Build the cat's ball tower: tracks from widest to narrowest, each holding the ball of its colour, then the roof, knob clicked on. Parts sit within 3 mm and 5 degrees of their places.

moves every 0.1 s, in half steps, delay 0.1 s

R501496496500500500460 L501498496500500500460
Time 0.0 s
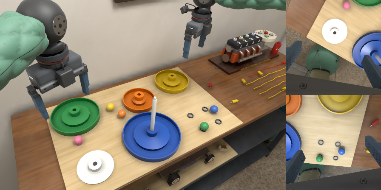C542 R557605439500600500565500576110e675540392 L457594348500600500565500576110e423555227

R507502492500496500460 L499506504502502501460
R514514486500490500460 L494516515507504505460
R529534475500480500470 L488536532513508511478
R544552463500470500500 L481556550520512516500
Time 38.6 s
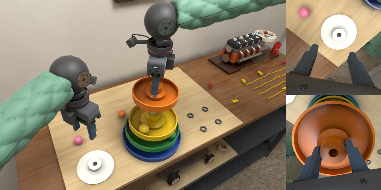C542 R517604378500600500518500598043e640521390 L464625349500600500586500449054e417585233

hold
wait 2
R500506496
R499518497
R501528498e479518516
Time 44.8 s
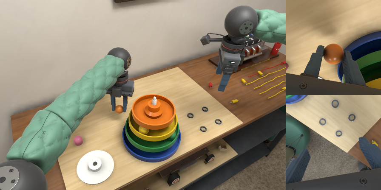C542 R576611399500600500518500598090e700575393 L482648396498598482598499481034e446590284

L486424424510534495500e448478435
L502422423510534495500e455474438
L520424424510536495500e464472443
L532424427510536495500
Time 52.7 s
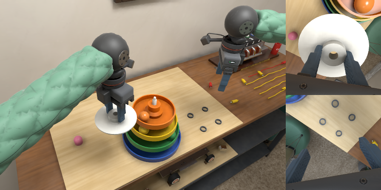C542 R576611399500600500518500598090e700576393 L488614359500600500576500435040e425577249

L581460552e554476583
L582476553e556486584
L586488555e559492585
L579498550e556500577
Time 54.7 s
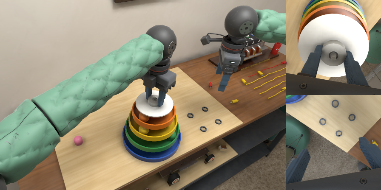C542 R576611399500600500518500598090e700576393 L517619378500600500576500435040e443576277

hold
hold
hold
L499480497
L497462497500500500494e509484505
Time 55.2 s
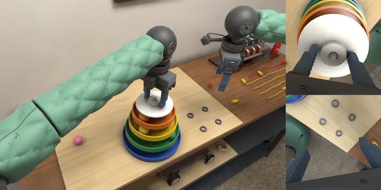C542 R576611399500600500518500598090e700576393 L517619378500600500576500435056e443576277

L487444495e507474498
L471442491
L438464489
L411494485
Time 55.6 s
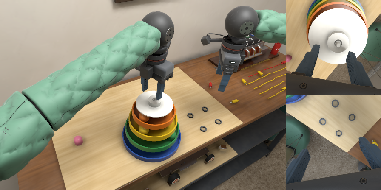C542 R576611399500600500518500598090e700576393 L510608378500600500576500435050e441571273

L399526485
L401542484e463536462
L409550486e468536466
L410552485e470538467
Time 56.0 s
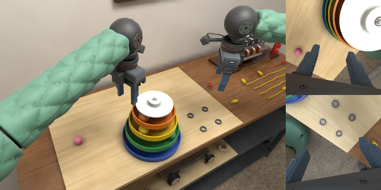C542 R575611399500600500518500598090e700576393 L489616375500600500576500435050e432577263

L411554485e472542468
L411558485e474542468
L411558485
L413560486
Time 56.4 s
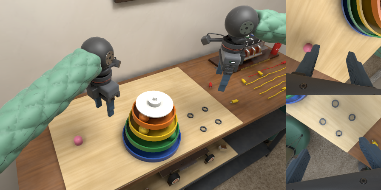C542 R576611399500600500518500598090e700576393 L470629372500600500576500435050e426585254

L413562488
L415562487
L423564488e487538482
L431568489
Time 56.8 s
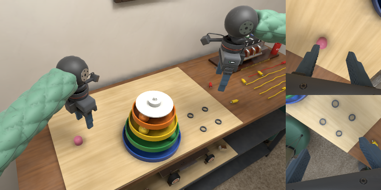C542 R576611399500600500518500598090e700576393 L452643370500600500576500435050e421593247

L456556492
L477542493
L494520498
L499506497
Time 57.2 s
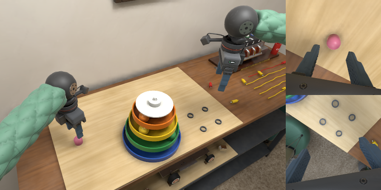C542 R576611399500600500518500598090e700576393 L446652369500600500576500435050e420598245

hold
hold
L501506496
L501520496
L503538499
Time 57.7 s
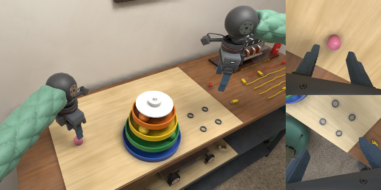C542 R576611399500600500518500598090e700576393 L446653369500600500576500435050e420599245

L503550499e505528515
L501544496e504526512
L500528496e505520508
L501512496e503514508
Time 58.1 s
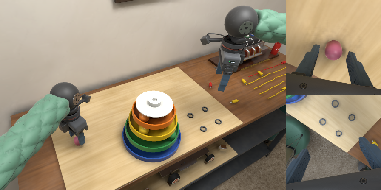C542 R576611399500600500518500598090e700576393 L446663369500600500576500435050e420603245

hold
hold
L501500498500500500470
hold
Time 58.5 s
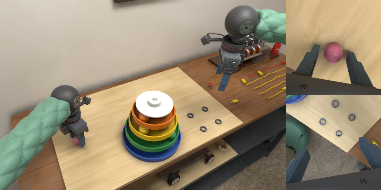C542 R576611399500600500518500598090e700576393 L446665369500600500576500435050e420604245

L501498498
hold
hold
hold
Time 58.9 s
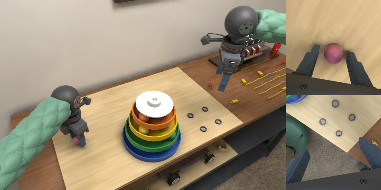C542 R576611399500600500518500598090e700576393 L446665369500600500576500435031e420604245

hold
hold
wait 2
L501482498
L503462497
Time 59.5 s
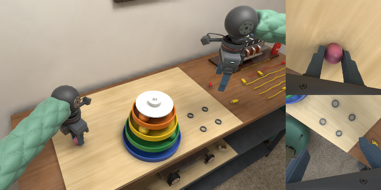C542 R576611399500600500518500598090e700576393 L446664370500600500576500435030e420604245

L518434498
L533414502e511464521
L552406505e515454527
L562412505e519460535
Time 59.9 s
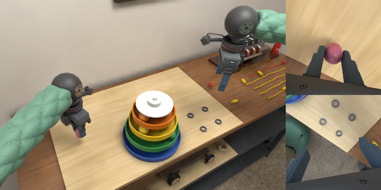C542 R576611399500600500518500598090e700577393 L453648370500600500576500435030e421596247

L569416505e521464536
L570420508e524464539
L574422507e525464540
L576424508e527468542
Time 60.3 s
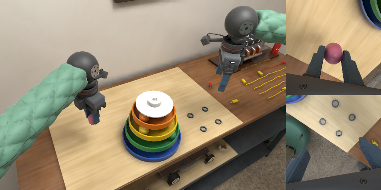C542 R576611399500600500518500598090e700576393 L466634372499600500576500435030e424589252

L581430507e530470546
L583432508e532466544
L587438508
L591440507
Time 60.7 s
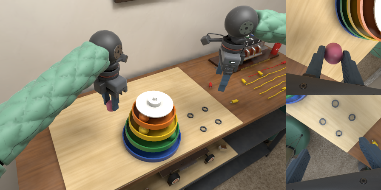C542 R576611399500600500518500598090e700576393 L485618375499600500576500435030e431578261

L595450509
L595458509e542480553
L599466510e547480557
L595476509e546484554
